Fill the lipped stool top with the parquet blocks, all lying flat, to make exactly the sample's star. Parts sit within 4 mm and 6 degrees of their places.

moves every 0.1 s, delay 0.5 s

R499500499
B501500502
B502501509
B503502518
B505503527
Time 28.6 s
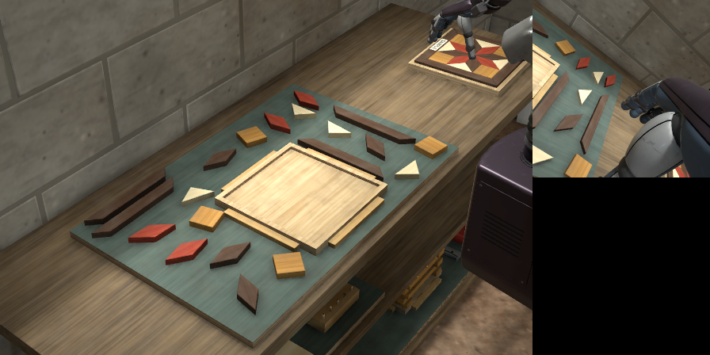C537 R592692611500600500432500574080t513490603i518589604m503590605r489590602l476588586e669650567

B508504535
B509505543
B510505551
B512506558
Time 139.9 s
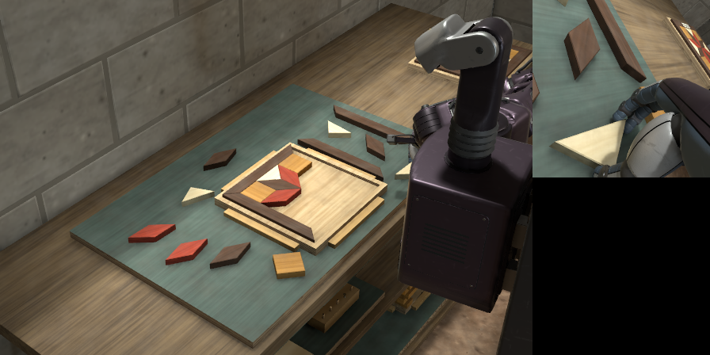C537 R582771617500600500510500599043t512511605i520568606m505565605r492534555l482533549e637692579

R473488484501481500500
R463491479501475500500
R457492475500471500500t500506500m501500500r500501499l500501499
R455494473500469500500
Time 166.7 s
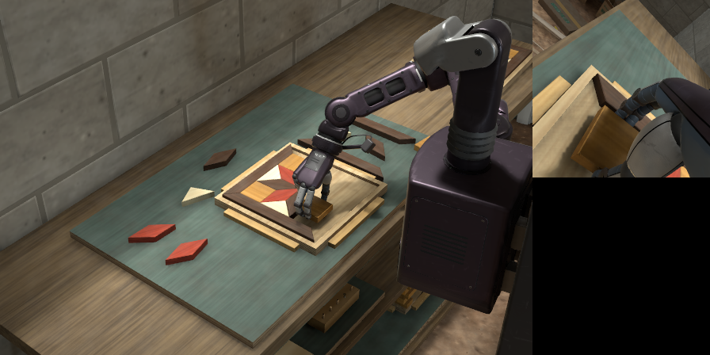C537 R523765573501600500437501422051t512508605i520571605m505572605r491536547l482535543e595693597

hold
hold
hold
Rt500506500i500497500m500497500
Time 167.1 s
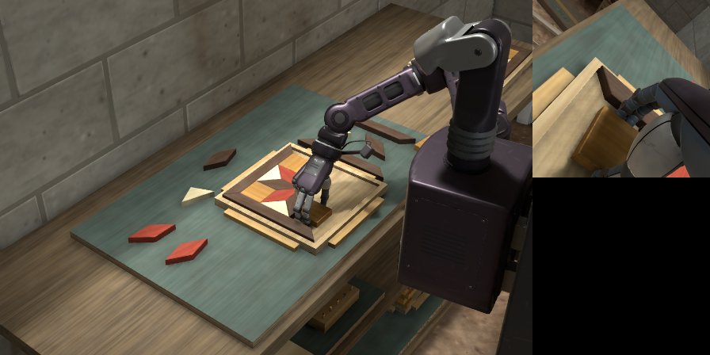C537 R523768573500600500437500423051t512508605i520571605m505572605r491536547l482535543e594694597

Rt501500500i500499500m500499500
Rt500498500i500502500m500502500
Rt500496500i500504500m500504500
hold
Rr500500501l500500501
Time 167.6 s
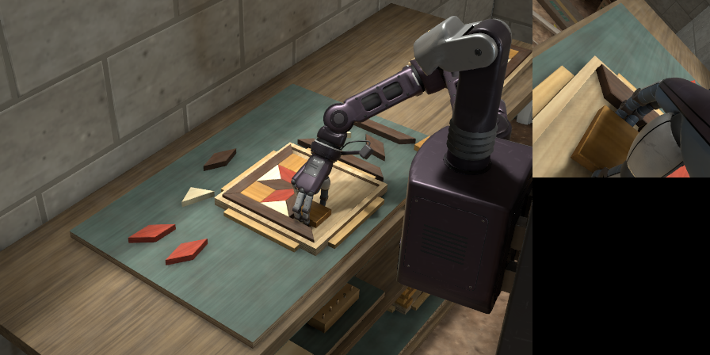C537 R522768574500600500437500423051t512507605i520571605m505572605r491536547l482535543e594694597

R500496498r500500503l500499503
R500490498r500497504l500499502
R507488506501500499500r500499505l501498504
R517491519503500498500r500499503l500499502
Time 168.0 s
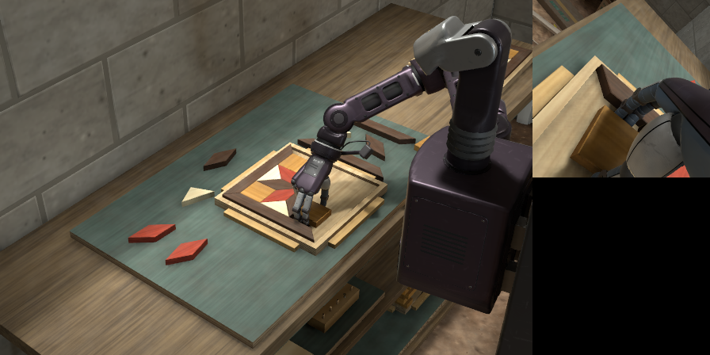C537 R522768574500600500437500423058t512504605i520575605m505575605r491536547l482535543e594694597

R525495529504499497500
R528499533505498496500t501500500r500500502l500500501
R522503525504499496500
R510508511l501500501
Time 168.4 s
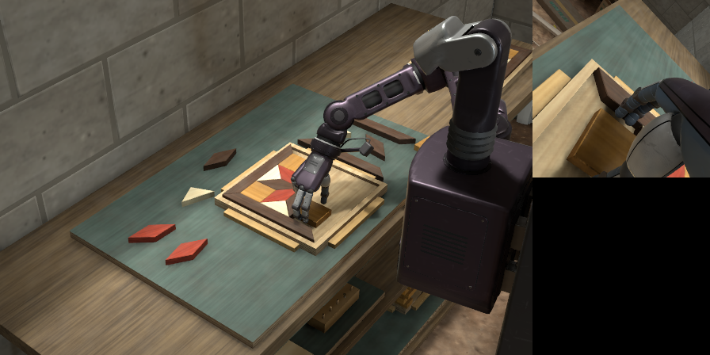C537 R522765574500600500437500423060t512503605i520575605m505576605r491534550l482534545e594694597

R500509499r500500502l500500501
R494505491l500500501
R492501489l500500501
R492500489
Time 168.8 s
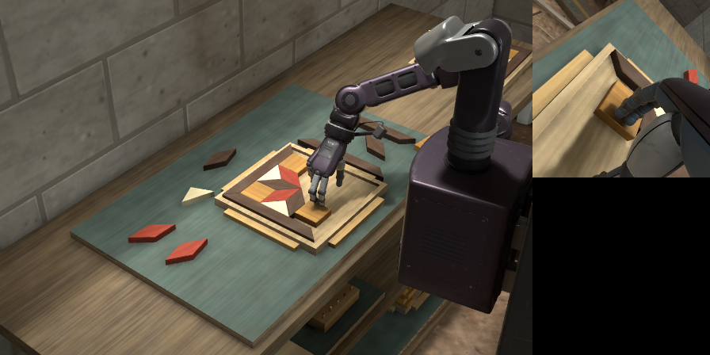C537 R533764587505600506438508422060t513503605i520575605m505576605r491534553l482533548e604693595

R493500491l501500501e491496502
R496500494e494497501
R498500496
Rm500503500
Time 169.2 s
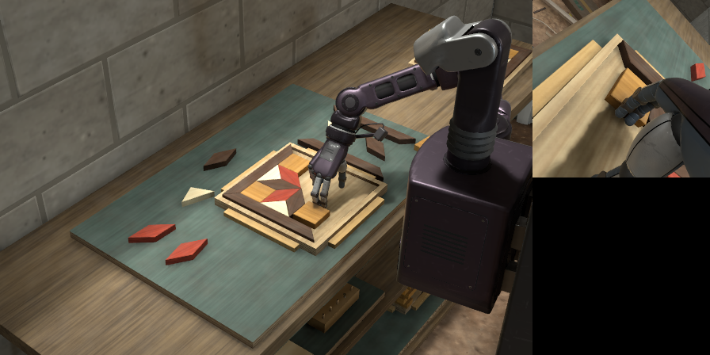C537 R532766586506600507438509422060t513503605i520575605m505576605r492534555l482533549e602693596

R501500499
R503500501m500505500
R504497502
R503491502
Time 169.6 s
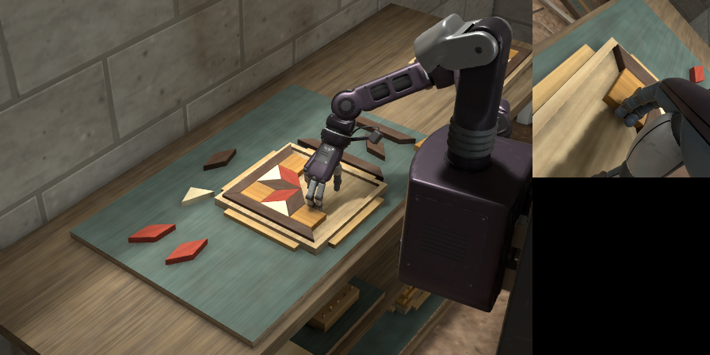C537 R530766584506600507438509422059t513503605i520575605m505573605r492534555l482533550e599692596

R502489500m500500501
Rm500499500
Rm500498500
R500499499
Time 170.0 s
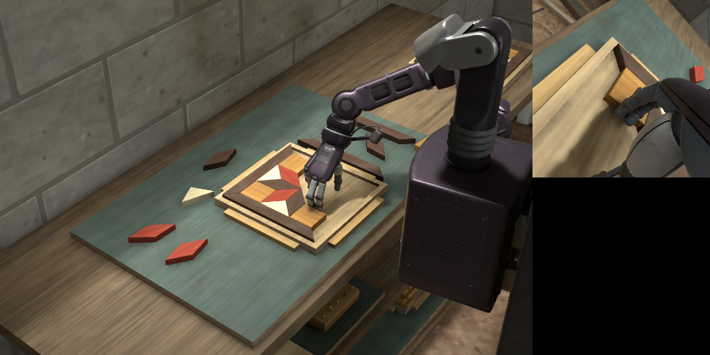C537 R531766585506600507438509422061t513503605i520575605m505577605r492534555l482533550e600693596

hold
hold
hold
R507495509500505501500t500504500i500496500m500495500
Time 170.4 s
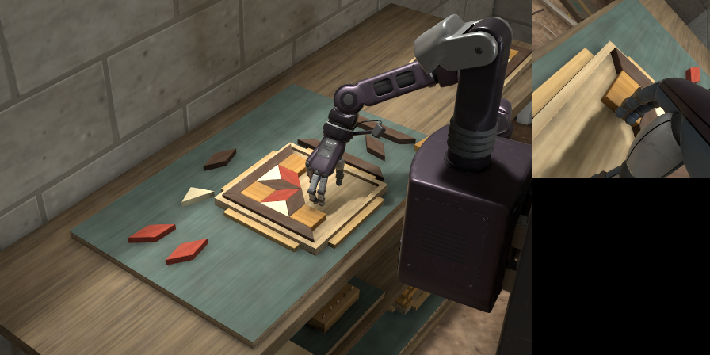C537 R531763585506600507438509422061t513503605i520575605m505577605r492534555l482533550e602692596

R514489521500511501500
R521487534499517501500t500504500i500496500m500495500
R525489543499521501500t499500500i500500499m500499500
R528493547499523502500t500505500i500498500m500497500r500500499
R528495547499523502500t500502500m500499500r500500501
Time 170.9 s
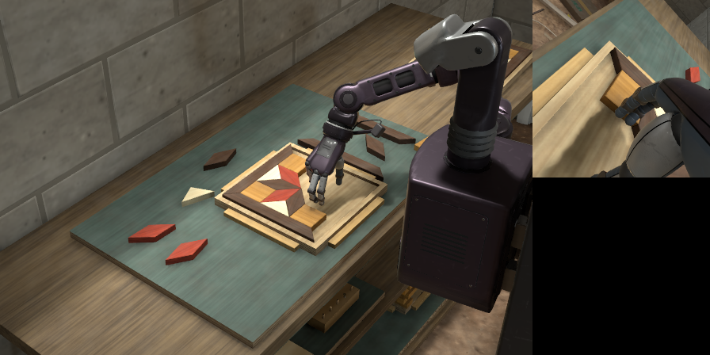C537 R531763586506600507437509423060t513503605i520575605m505576605r492534555l482533550e603692596

R528498547499524502500t500504500i500497501m500498500r500500499
R528500547500524502500t500499500i500499500r500500501
R528504546500523502500t500500499m501500500
R527505546500523502500t500499500m500501500
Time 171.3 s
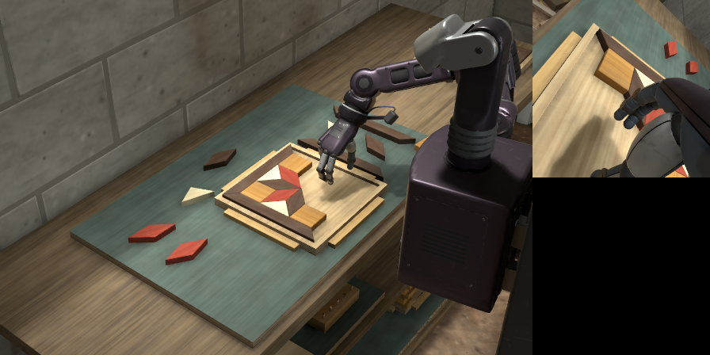C537 R538759599505600504422507438052t513507605i520571605m505571605r492534555l482533550e612692593

R524507540500520502500
R519508532501516501500
R514508522501512501500r500500499
R508507513501508501500
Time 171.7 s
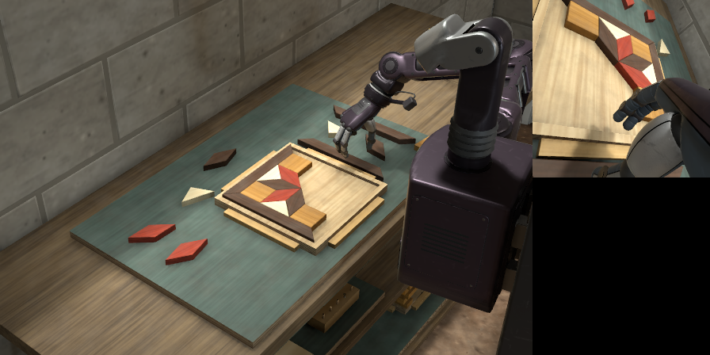C537 R550758619503600501406503467047t513510605i520569606m505569605r492534555l482533550e620692590

R504504505
hold
hold
hold
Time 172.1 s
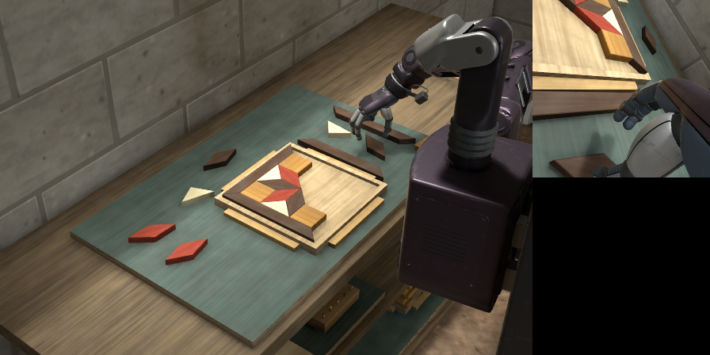C537 R559761637500600500400500496048t513508605i520569605m505570605r492534556l482533550e620692590

hold
hold
R500498497
hold
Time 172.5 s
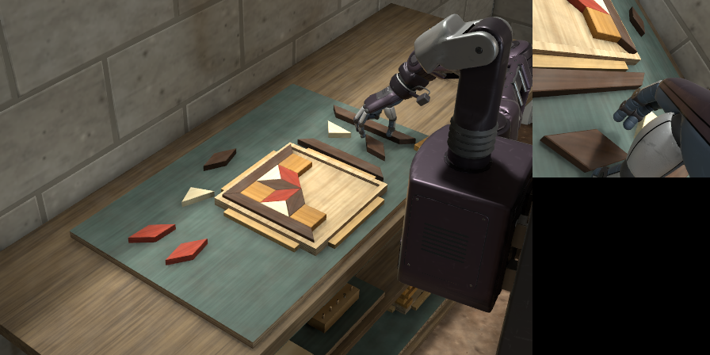C537 R562763641499600500400499503048t513508605i520569605m505570605r492534555l482533550e618693591

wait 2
R501507497500501499500
R501515496
R501516496
R501512497
R501508498
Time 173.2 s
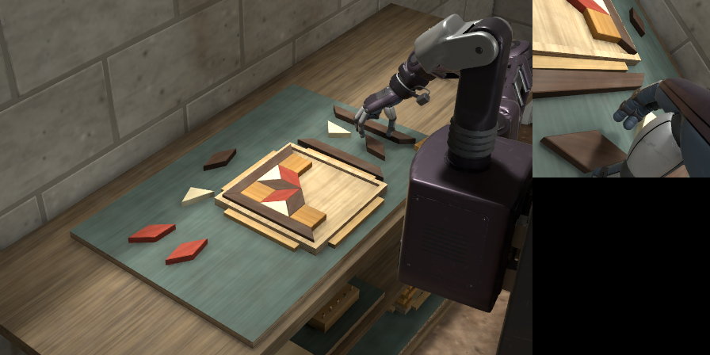C537 R561763641499600500400499503048t513508605i520569605m505570605r492534555l482533550e618693591

R500505498
R500503497
hold
hold
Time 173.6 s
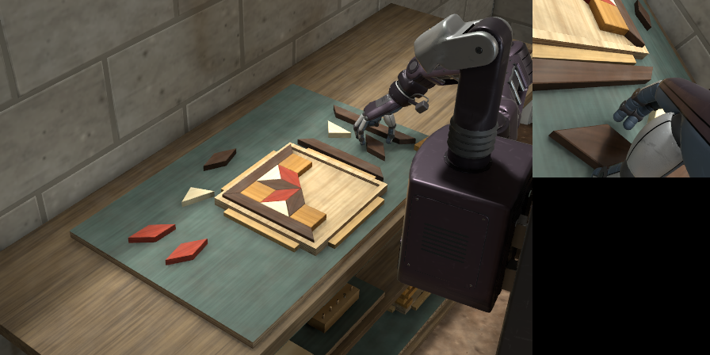C537 R562768641500600500400500503048t513508605i520569605m505570605r492534555l482533550e617693591

hold
Rt500511500i500490500m500489500
Rt500504500i500498500m500498500
Rt500503500i500496500m500496500
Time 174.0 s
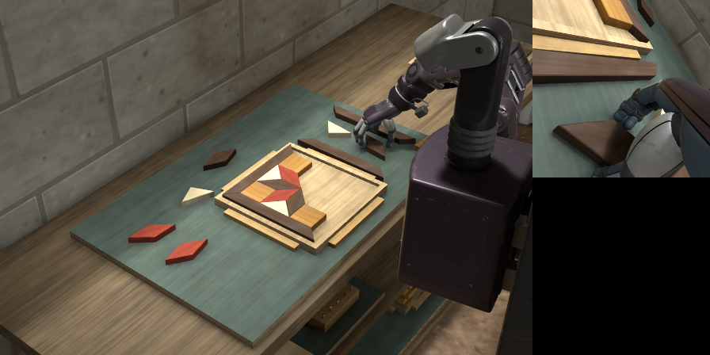C537 R562771641500600500400500503048t513508605i520569605m505570605r492534555l482533550e615694592

Rt500501500i500499500m500499500
Rt500506499i500495499m500495499
Rt501511498i500494499m500494498r500500498l500500498
Rt501512498i499494499m500494498
Rr500500497
R500496498t501512498i499493499m500494499l501500498
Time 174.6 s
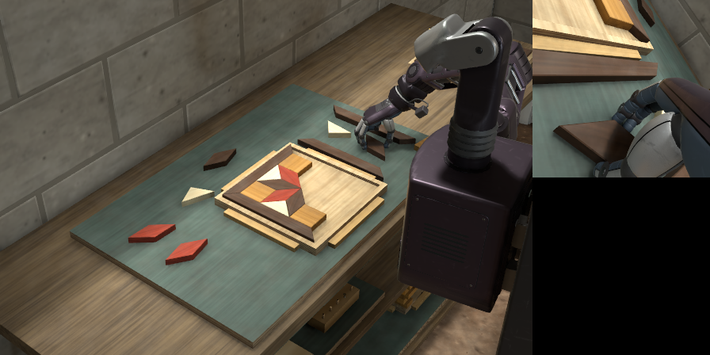C537 R562771641500600500400500503038t513513605i520565605m505565605r492534555l482533550e615694592

R500492498r500500498
R500484497r500500498l500500498
R500475497
R496473493499502500500t500512498i500494499r500500498l500500498
R487479484499506500500
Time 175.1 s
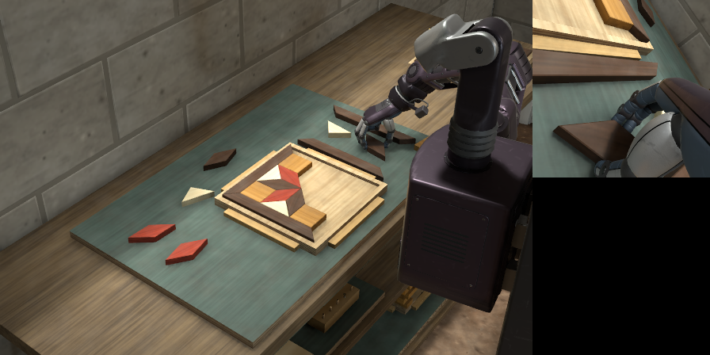C537 R562771641500600500400500503035t513515604i520563605m505563605r492534553l482533548e615694592

R476487474500512500500r500500498l500501498
R466491465500516500500
R461493460500519500500
R459496458500520500500t501512498r500501499l500501499
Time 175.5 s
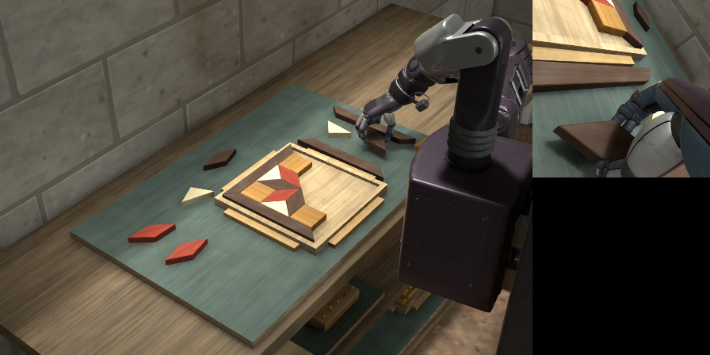C537 R562764641500600500400500504035t513515605i520562605m505563605r492534551l482533546e619692590

R458498457500520501500
R458501458500520501500
R462504462500519501500
R468505468500516501500r500501499
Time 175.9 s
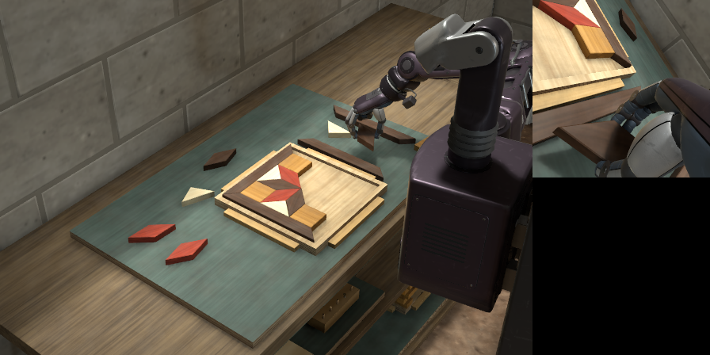C537 R553759632501600500402501518035t512515605i520562605m505563605r492533549l482534544e623691588

R475506475500512501500
R483506482500509501500
R491505489500505500500
hold
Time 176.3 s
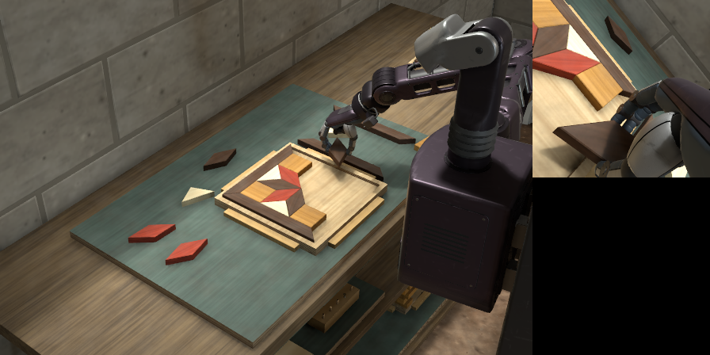C537 R534758613501600500412501547035t512515605i520562605m505563605r492534548l482535543e616692592

hold
hold
hold
hold
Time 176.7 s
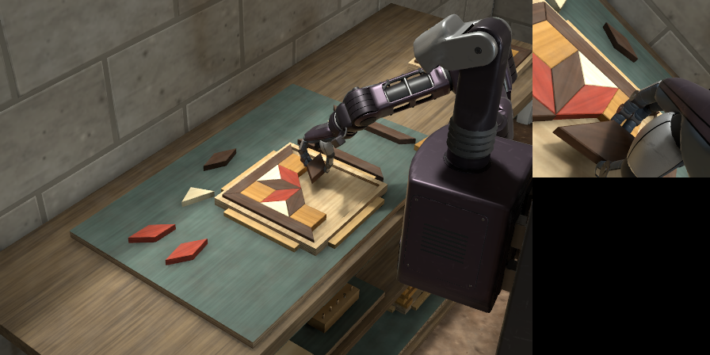C537 R525761604500600500420500560035t512515605i520562605m505563605r492535547l482535543e608695594

R501501500
hold
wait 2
R500506498500502500500t502512498r499501500
R500512498
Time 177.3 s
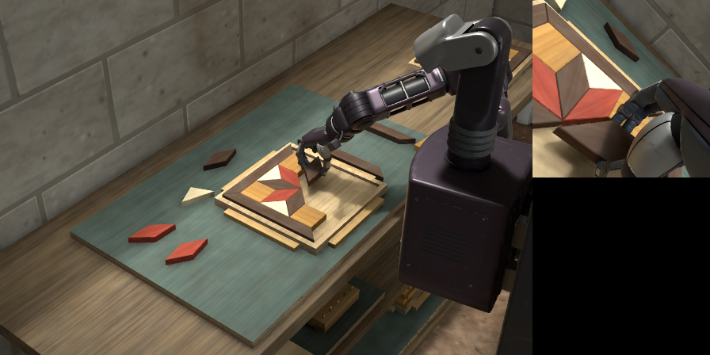C537 R524761603500600500421500561035t512515605i520562605m505563605r492535547l482535543e607695595

R500513498
R500511498e496501501
R501508498e496499501
R501505498
